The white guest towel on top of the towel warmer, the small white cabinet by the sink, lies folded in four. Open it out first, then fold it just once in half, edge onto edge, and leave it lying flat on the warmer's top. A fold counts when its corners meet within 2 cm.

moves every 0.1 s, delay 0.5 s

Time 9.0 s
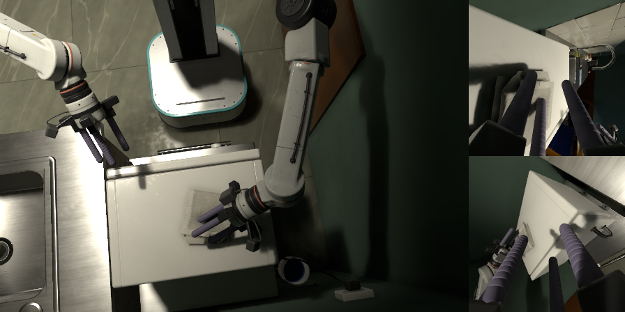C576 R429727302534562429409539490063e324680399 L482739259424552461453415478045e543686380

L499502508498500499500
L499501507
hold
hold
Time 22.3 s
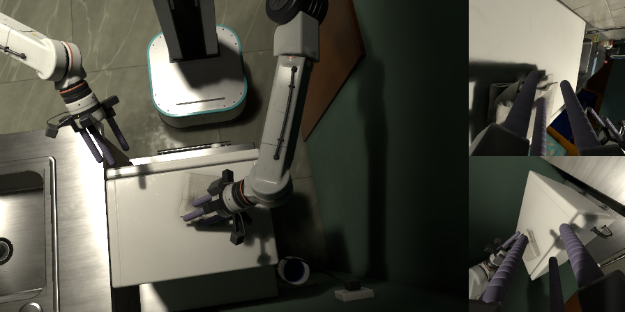C576 R429727302534562429409539490063e324680399 L477742270429567477440426471040e538678381

hold
hold
L501501503501500500492
L501502505501500501484
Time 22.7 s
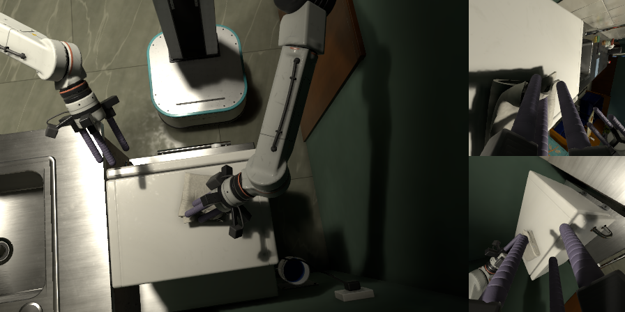C576 R429727302534562429409539490063e324680399 L477742271431567472438426475032e540674383

L501502506
L501502506500500500469
L501501505
L500500505
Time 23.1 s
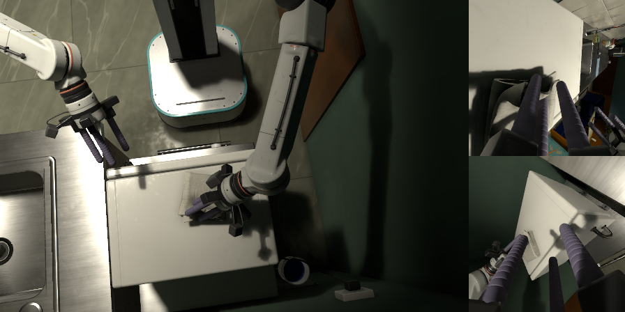C576 R429727302534562429409539490063e324680399 L477742272431567472438426475032e540673383

hold
hold
hold
L501499502
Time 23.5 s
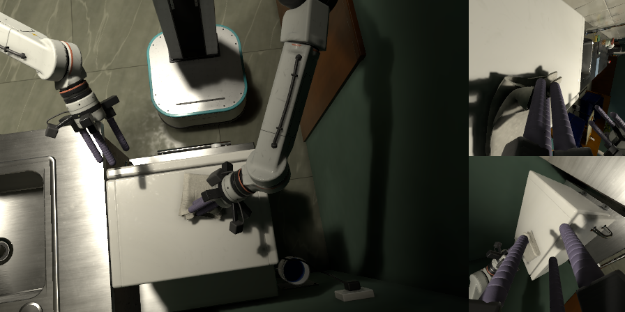C576 R429727302534562429409539490063e324680399 L477743274431567472438425475011e542672384

L501492504
L501484506
L501480507
L501480508
L501480507
L501482506500501500500
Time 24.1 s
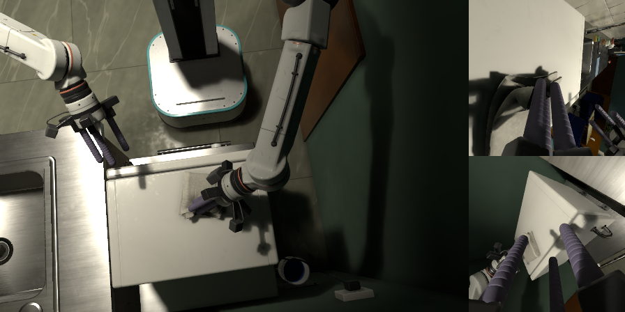C576 R429727302534562429409539490063e324680399 L477742274431567472438425475011e542672385

L501488504
hold
hold
hold
